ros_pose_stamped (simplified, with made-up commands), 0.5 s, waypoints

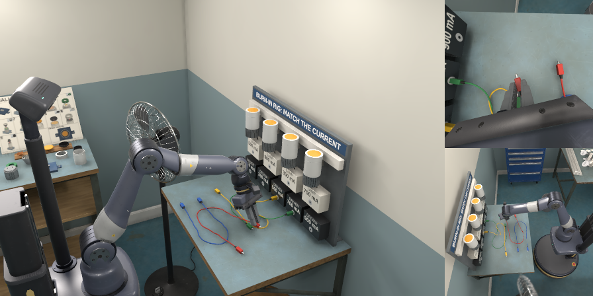R 611 -120 946, 16 -38 -91, -92 -39 0, 12. Base. Camera -15 -1159 1901, 38 80 -47, 90 -43 -1
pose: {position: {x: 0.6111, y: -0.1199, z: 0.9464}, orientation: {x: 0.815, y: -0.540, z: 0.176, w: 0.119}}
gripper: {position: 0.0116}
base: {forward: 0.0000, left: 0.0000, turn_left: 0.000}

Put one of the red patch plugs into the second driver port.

pose: {position: {x: 0.6565, y: -0.0034, z: 0.9533}, orientation: {x: 0.922, y: -0.286, z: 0.250, w: 0.081}}
gripper: {position: 0.0000}
base: {forward: 0.0001, left: 0.0000, turn_left: 0.000}
